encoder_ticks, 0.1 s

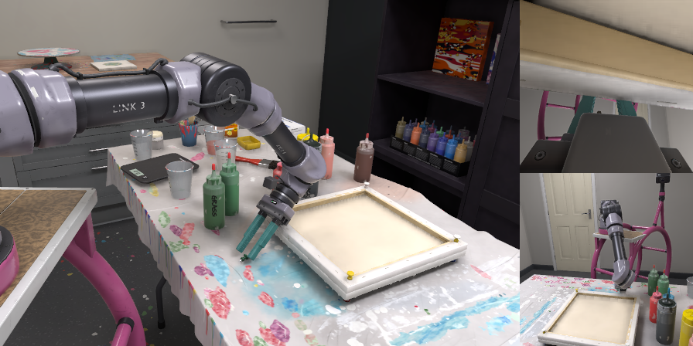R joints -42 85 6 49 -40 115 -32, 614 306 23, -57 -48 -67, 64 -77 0, 30. Camera 595 -552 597, 5 91 -40, 100 -4 3
1572,3017,2115,2608,1591,3351,1682,30

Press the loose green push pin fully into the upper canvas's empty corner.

1572,3025,2115,2603,1593,3347,1683,30
